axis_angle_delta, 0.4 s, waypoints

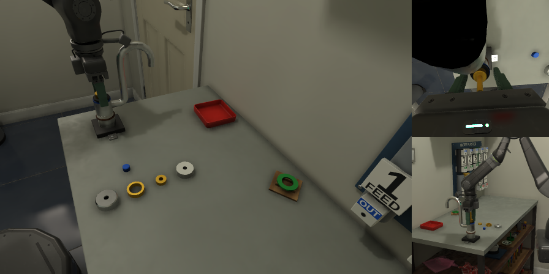R 535 -91 113, 0 0 -100, -29 -96 0, 58. Base. Camera 300 -671 481, 58 48 -66, 68 -73 7

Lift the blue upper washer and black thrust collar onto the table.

position: 0.1 0.0 0.0; gripper: 4.2
